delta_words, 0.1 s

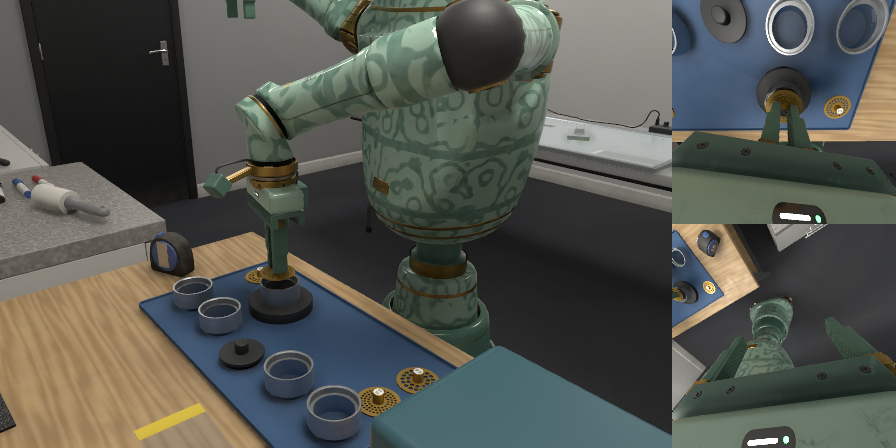R -186 10 1148, 1 100 0, -42 0 91, 110. L -86 345 724, 1 100 0, -42 1 91, 11. Base. Camera 426, 0 37 93, 100 0 0

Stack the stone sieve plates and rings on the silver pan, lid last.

R right 0 L right 1 down 4 away 1 close 11 B500500500
